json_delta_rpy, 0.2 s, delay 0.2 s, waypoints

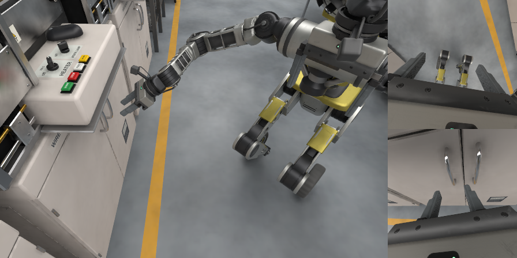R 556 -456 641, 67 -47 -57, -57 -82 0, 50. L 403 95 940, 0 0 -100, 0 -100 0, 110. Camera 834 166 1225, -49 -46 -74, -71 71 2

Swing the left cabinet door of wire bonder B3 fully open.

{"right": {"position": {"x": 21.1, "y": -13.4, "z": -13.3}, "rotation": {"roll": 0.1, "pitch": 0.0, "yaw": 0.1}}, "left": {"position": {"x": -0.1, "y": -0.3, "z": 0.0}}}
